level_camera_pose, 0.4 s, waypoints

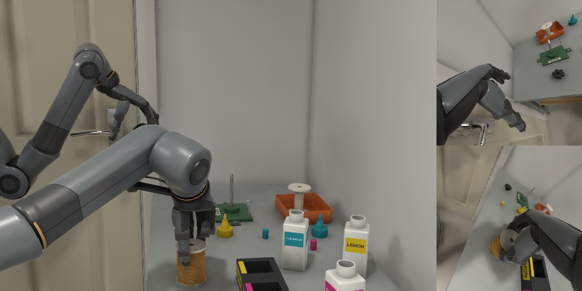R -51 389 818, 0 100 0, 19 0 98, 44, tips 17 17 123, 26 76 124, 6 77 124, -13 41 64. L -218 265 1248, 0 100 0, -86 0 -51, 96, tips 17 13 122, 29 -106 123, 6 -107 125, -18 -107 121. Base. Camera 1300, 0 23 97, 100 0 0
R487597454500600500519500598044t500500500i500500500m500500500r500500500 L446566562500600500414500449096t500500500i500500500m500500500r500500500 B500500500

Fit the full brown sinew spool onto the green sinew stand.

R488589455500600500520500598029t501512498i499492500m500494499r500500496
